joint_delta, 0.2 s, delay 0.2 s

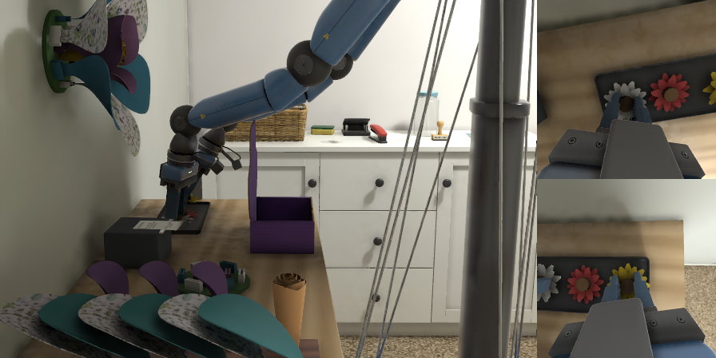R joints -17 28 42 3 -40 -5, 654 -35 827, 47 18 -87, 35 -94 0, 27. L joints -8 31 40 1 -62 -3, 622 140 820, 17 -4 -99, -19 -98 0, 26. Torso joints 802. Base. Camera 118 1682 1253, 17 -96 -21, -98 -18 0

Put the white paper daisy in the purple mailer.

R566445730542288356497 L544457678528351371497 B500500500
